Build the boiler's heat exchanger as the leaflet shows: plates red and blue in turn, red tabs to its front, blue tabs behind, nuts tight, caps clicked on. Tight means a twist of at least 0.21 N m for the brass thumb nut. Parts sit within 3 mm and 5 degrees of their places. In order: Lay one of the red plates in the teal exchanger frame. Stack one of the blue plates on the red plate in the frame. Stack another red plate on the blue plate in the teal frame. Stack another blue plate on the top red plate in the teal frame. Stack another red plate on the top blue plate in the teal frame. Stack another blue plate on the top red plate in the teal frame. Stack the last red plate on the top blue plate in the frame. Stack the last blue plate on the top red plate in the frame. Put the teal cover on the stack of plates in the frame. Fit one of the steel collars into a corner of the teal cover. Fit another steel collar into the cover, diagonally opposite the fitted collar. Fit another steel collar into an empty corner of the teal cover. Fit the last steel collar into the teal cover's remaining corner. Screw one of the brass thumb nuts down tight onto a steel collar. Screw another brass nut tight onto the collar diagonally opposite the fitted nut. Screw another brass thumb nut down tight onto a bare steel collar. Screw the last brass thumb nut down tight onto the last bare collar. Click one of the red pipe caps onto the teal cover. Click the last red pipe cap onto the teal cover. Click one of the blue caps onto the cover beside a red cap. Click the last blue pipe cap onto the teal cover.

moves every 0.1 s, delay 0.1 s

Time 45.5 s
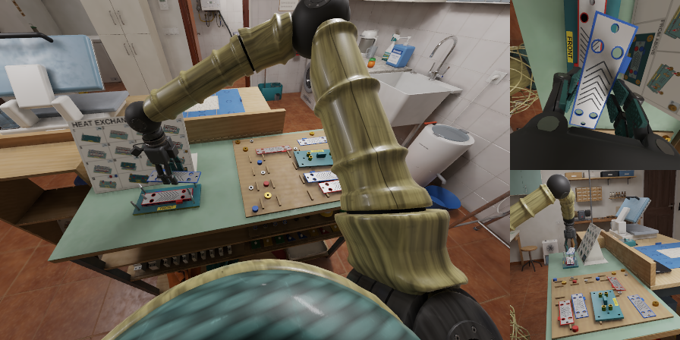C546 R423617361500600500500500600055e535510367 E481546

R480516494500488501500
R491517498500495501500
R498510499
R500503499500500500500
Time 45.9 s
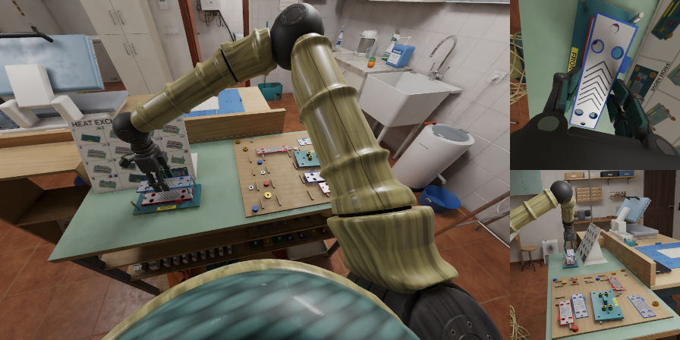C546 R415624359500600499485501599055e525516368 E481546

hold
hold
hold
hold
R501500500
